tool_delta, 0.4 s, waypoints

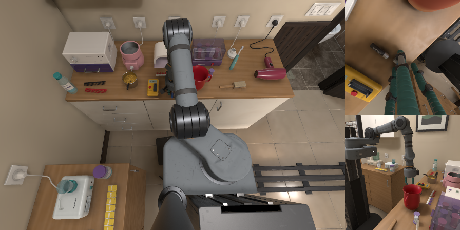R 7 886 536, 0 100 10, 100 1 -8, 45. Base. Camera 903, 0 92 40, 100 0 0

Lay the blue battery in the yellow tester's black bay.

R500500500500500500470 B500500500
